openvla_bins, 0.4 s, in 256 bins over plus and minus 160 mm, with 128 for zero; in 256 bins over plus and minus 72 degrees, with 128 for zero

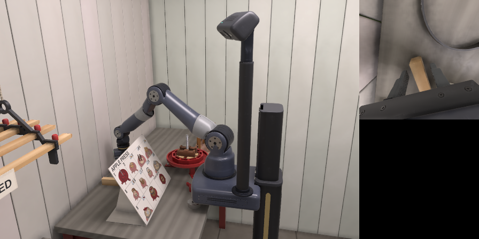R -308 278 1737, 3 95 31, 96 -12 27, 51. Base. Camera 817, -3 -95 -31

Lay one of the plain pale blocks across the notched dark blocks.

128 128 128 128 128 128 27 128 128 128
